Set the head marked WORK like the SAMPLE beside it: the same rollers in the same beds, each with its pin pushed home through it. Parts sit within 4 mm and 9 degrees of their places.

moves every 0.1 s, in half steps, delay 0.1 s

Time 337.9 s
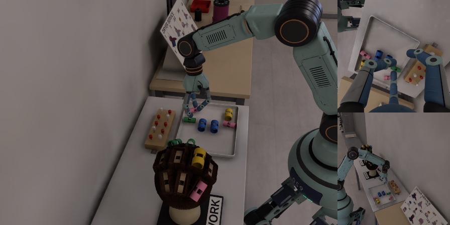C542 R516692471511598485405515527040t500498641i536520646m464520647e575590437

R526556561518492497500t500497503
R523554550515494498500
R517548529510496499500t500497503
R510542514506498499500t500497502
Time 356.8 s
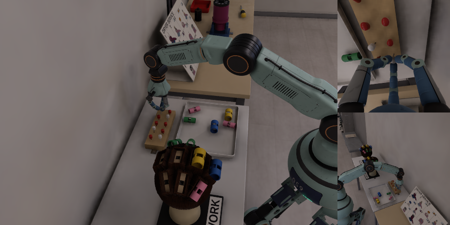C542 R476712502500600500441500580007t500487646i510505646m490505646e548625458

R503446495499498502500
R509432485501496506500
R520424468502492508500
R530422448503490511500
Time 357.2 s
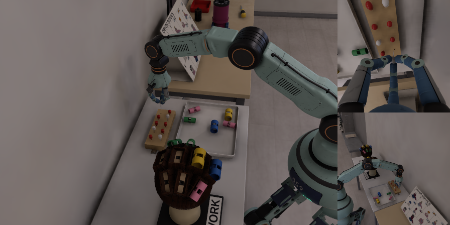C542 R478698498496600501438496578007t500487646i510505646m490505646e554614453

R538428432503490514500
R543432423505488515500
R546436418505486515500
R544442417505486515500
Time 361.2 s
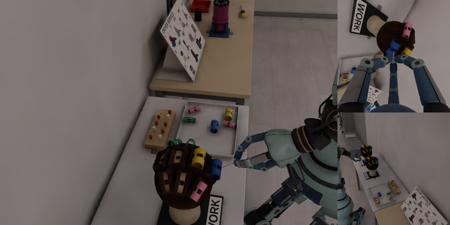C542 R534655375423561519440421513007t500487646i510505646m490505646e617576431

R482514503
R482516503
R482516506
R483514504
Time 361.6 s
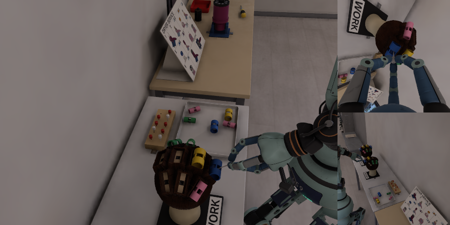C542 R530658376423561520440421513007t500487646i510505646m490505646e616576428

R483512504
R483512504
R482514503t500517490i480487486
R482514503
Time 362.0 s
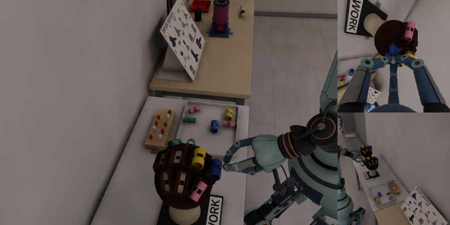C542 R527661376423561520440421513007t500487645i510505646m490505646e615576426

R485512502
R489508503i480487485m520487486
hold
R498500499
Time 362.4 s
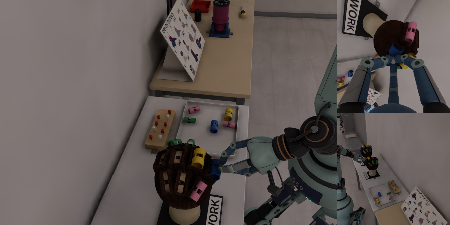C542 R525662377423561520440421513007t500488645i510505646m490505646e615576425

R501498498
R503498499
hold
hold
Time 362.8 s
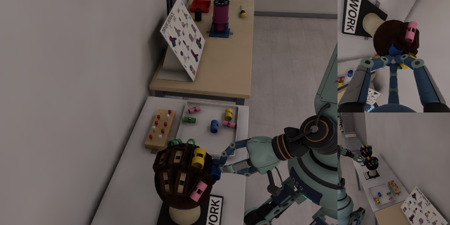C542 R525662377423561520440421513007t500487645i510505646m490505646e615576425

R504496498t500514492i484490489m516490489
Rt500505498i494496497m506496497
R506496499t500499500i501500500m499500500
Rt500497500i503502500m497502500
Rt500497499i503502499m497502499
R504498498
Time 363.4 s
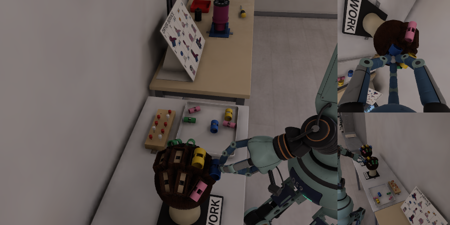C542 R526662377423561520440421513013t500484646i512507646m487506646e615576425

R509492496t500499500i503502500m497502500
R518486497t500499501i503502501m497502501
R525478501498502499500t500499501m498502501
R525474509498502496500t500499501
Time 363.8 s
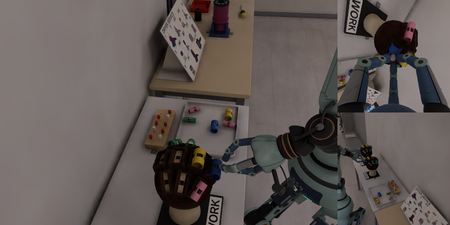C542 R528659376423561520440421513019t500482646i515508646m484508646e616576429

R514476530496502495500
R498484553494504494500t500499500
R482494571492506490500
R469502584491506488500
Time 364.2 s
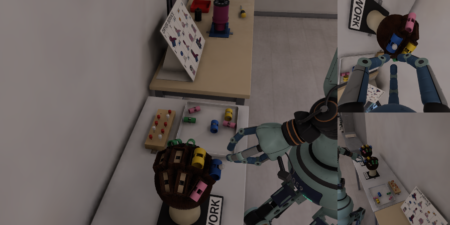C542 R529655387428566519436425519021t500481646i516509646m484509646e626576436

R461508589491506485500
R460514588491506485500
R460516584490506486500
R464516574491506488500
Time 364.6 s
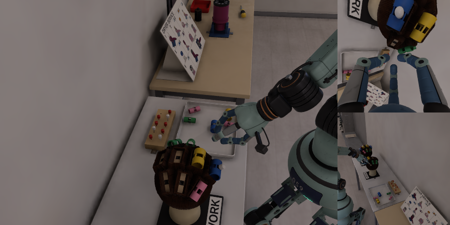C542 R521658406436576516429435528021t500481646i516509646m484509646e635576428

R465516568493508489500
R465518565493508489500
R463520567492506486500
R463522567492506486500
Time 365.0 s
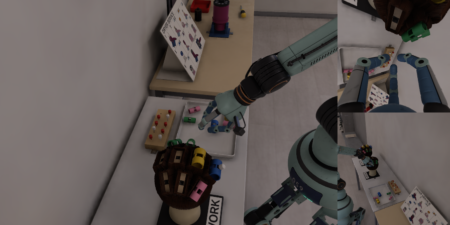C542 R514662419444581515426442535021t500481646i516509646m484509646e628576418

R458528575492508483500
R453534584490510482500
R450538589490512482500
R450540589491512480500
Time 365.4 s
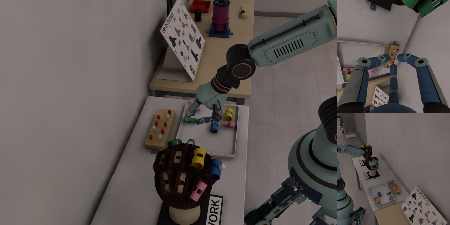C542 R504670439457590511422457545021t500481646i516509646m484509646e609577416

R451542587491512480500
R449544586491512480500
R449546586493512481500
R449548586493512481500
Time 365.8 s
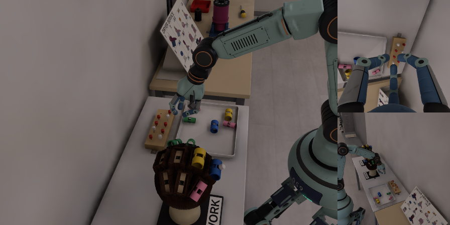C542 R493680458473596507421473555021t500481646i516509646m484509646e585584424

R451550583493512481500
R452552581494510482500
R452558581494510482500
R453560579495510485500
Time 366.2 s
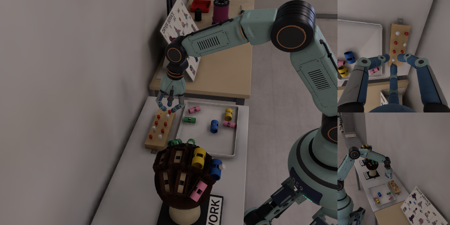C542 R483691476488599503423488562021t500481646i516509646m484509646e565598438

R457562574497510486500
R463560564497510486500
R470560549497508489500
R477560533500504493500
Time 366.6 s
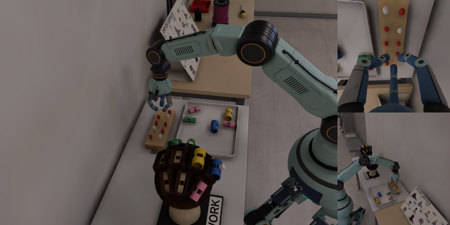C542 R476704489498600500426498568021t500481646i516509646m484509646e550618451

R489552517499502497500
R497546505
R500532500
R498520499502500501500
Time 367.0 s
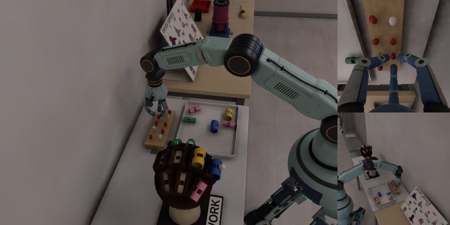C542 R474715492500600499427501569021t500481646i516509646m484509646e547625453

R498508499
R500504500
hold
hold
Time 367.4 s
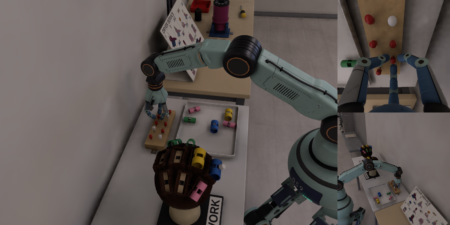C542 R474717492500600500427500569021t500481646i516509646m484509646e547625453

hold
R498500496
R496500495
R495500497
hold
